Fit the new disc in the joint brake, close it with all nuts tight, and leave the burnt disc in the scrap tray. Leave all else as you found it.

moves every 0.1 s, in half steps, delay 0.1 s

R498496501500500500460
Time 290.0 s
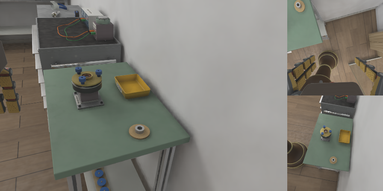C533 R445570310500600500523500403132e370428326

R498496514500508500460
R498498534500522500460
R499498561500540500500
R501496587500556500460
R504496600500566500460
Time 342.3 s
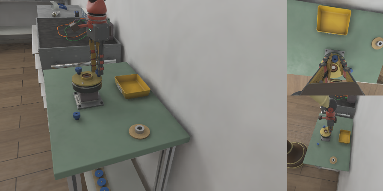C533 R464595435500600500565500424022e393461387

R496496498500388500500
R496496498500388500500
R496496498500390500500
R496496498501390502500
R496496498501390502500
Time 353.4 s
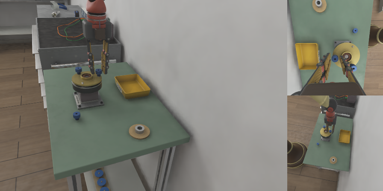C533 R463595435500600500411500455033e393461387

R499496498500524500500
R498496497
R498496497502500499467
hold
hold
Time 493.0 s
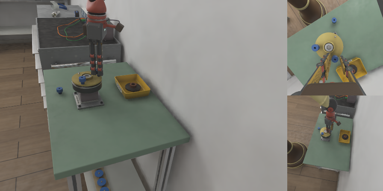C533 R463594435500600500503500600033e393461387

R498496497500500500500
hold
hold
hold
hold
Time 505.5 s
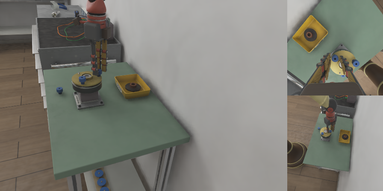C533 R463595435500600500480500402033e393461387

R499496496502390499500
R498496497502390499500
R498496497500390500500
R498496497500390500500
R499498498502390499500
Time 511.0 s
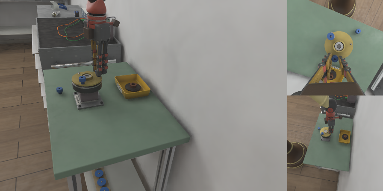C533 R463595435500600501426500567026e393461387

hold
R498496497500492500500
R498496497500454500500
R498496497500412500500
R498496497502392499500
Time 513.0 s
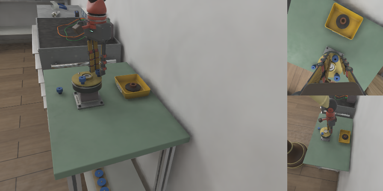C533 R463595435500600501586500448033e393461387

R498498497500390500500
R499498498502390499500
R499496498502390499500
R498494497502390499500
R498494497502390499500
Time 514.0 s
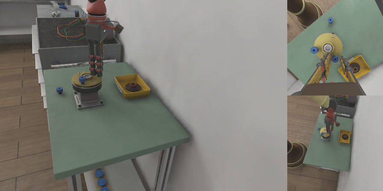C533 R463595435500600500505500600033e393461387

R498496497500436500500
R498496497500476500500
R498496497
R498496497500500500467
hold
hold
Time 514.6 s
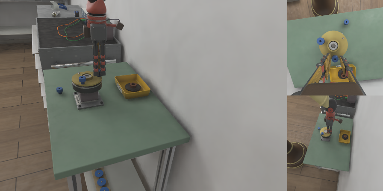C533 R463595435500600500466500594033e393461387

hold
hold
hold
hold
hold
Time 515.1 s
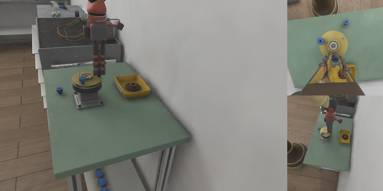C533 R463595435500600500466500594023e393461387

hold
hold
hold
hold
R499496498500546500500
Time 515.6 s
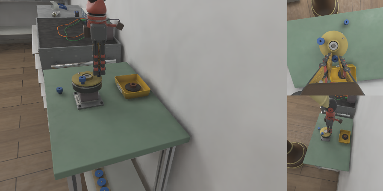C533 R463595435500600500466500594022e393461387

R499496498500592500500
R499496498500610500500
R498496497500610500500
R498496497500610500500
R498496497500610500500
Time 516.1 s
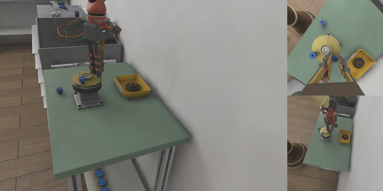C533 R463595435500600500548500588022e393461387

R498496497500610500500
R498496497501610502500
R498496497501610502500
R498496497500608500500
R498496497498608501500
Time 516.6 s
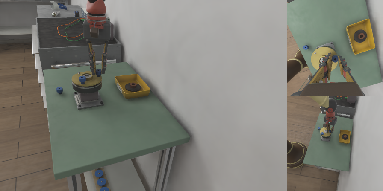C533 R463595435500600500599500514022e393461387

R498496497501610502500
R498496497501610502500
R498496497501610502500
R496496498501610502500
R496496498501610502500
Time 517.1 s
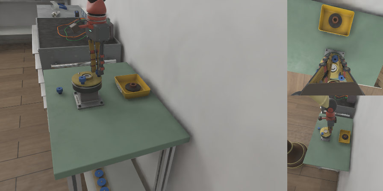C533 R463595435500600500563500423022e393461387

R496496498501610502500
R496496498501610502500
R496496498501610502500
R496496498501606502500
R496496498501590502500
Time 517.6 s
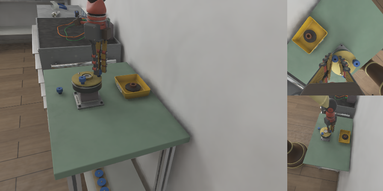C533 R463595435500600500457500410022e393461387

R496496498501572502500
R496496498501562502500
R496496498500558500500
R497496500500544500500
R497496500500530500500
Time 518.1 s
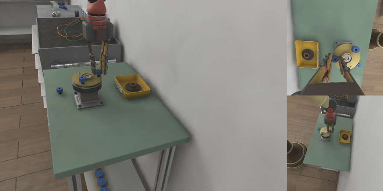C533 R463595435500600500413500451022e393461387

R497496500501524502500
R497496500501522502500
R499496498500520500500
R499496498500520500500
R499496498502522499500
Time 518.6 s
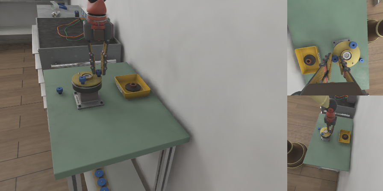C533 R463595435500600500405500470022e393461387

R499496498502522499500
R499496498500522500500
R499496498500522500500
R499496498500520500500
R499496498501524502500
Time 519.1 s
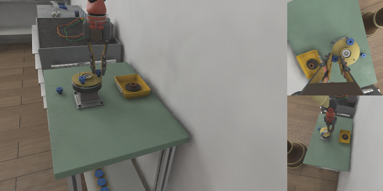C533 R463595435500600500401500489022e393461387

R498496497501538502500
R498496497502552499500
R498496497500560500500
R496496495500558500500
R496496495500544500500
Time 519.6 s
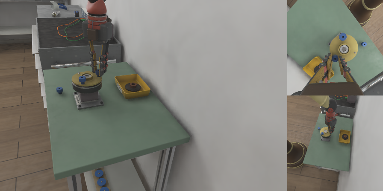C533 R464595435500600501404500529022e393461387

R498496497500482500500
hold
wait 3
R498496497500498500516
hold
hold
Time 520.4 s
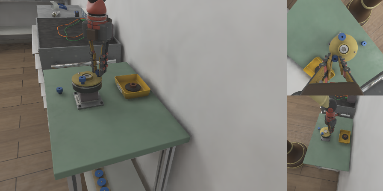C533 R463595435500600501404500527022e393461387

hold
hold
hold
R499496498
hold
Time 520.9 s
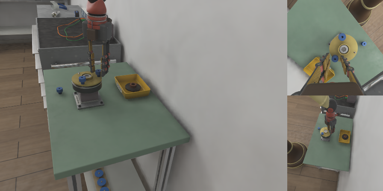C533 R463595435500600500404500526038e393461387

hold
hold
R498474497500490500500
R495450496500476500500
R476438498502444499500
R452446496500412500500
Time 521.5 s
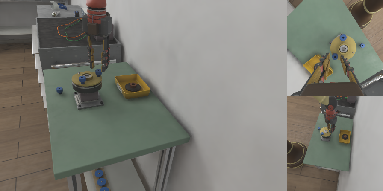C533 R463589435500600500401500513038e391458386

R432464499500396500500
R417486500500394500500
R410498501500396500500
R413498501500396500500
R412498500498394501500
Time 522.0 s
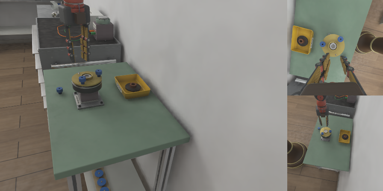C533 R443583436501600501433501426038e379447384

R413502498498394501500
R424522500501396502500
R439546499501396502500
R460568498500396500500
R479578499500394500500
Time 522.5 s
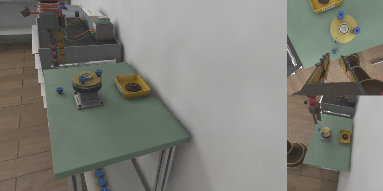C533 R424589436500600501515501401038e370443385

R490582497500394500500
R496580498500400500500
R498566497502420499500
R498546497502442499500
R496520495502470499500
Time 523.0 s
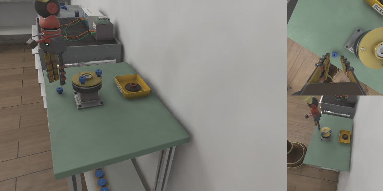C533 R421611437500600500588500452038e376456393

hold
R498496497
R499496498500500500500
hold
hold
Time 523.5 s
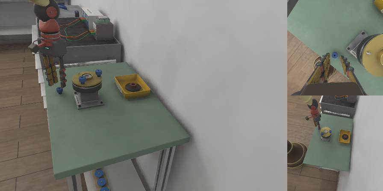C533 R421614437500600500593500464038e377458394

R498512501
R498528504
R497532502
R498524501
R498512497
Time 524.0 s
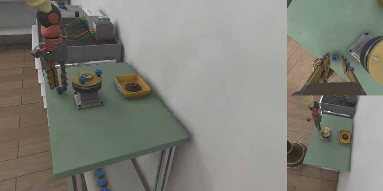C533 R421620438500600500593500464038e379462396

hold
hold
R498496497500500500462
R499496498
hold
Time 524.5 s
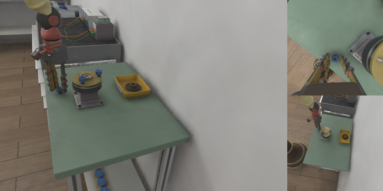C533 R421621437500600500593500464038e380463396

hold
hold
hold
hold
hold
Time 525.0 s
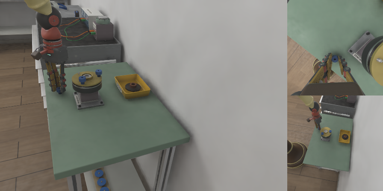C533 R421621438500600500593500464023e380463396

hold
hold
hold
hold
R499478498500496500500
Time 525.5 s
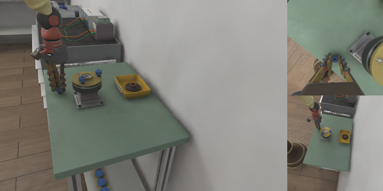C533 R421621438500600500593500464022e380463396

R499456498500488500500
R499438498502456499500
R496432495500424500500
R498428497500408500500
R500430497500404500500
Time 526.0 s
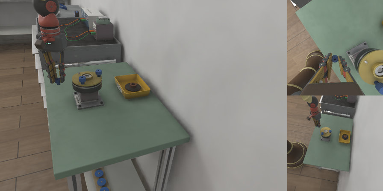C533 R421608437500600501600500504022e376455393

R503432498500404500500
R506432498500406500500
R518436497500406500500
R532444496500404500500
R549466495500404500500
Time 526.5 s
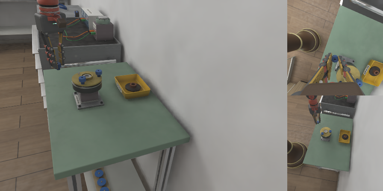C533 R424591437500600501560499580022e371445386

R560486497499404498500
R566500497499406498500
R564502499502408499500
R545510496502424499500
R526516495500444497500
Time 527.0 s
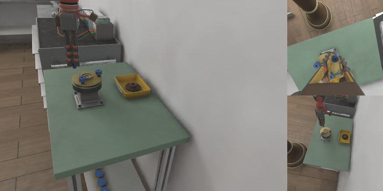C533 R441589437499600500477500597022e378449386

R509512496500468497500
hold
hold
hold
R498502497
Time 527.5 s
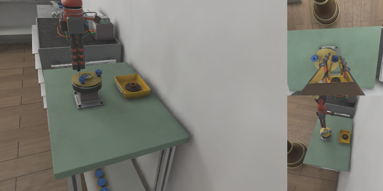C533 R443592437500600500458500591022e381451387

R496506498
R496506498
R499504498
R498502497
R498502497
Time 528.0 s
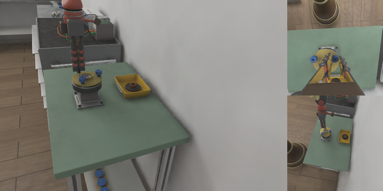C533 R443594437500600500458500591022e382452387

hold
hold
R498500497500546500500
R498500497500592500500
R498500497500610500500
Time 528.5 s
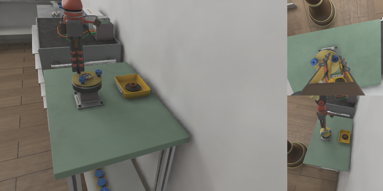C533 R443594437500600500480500598022e382453387

R498500497500610500500
R498500497501610502500
R496500495501612502500
R496500495500612500500
R495500496498612501500
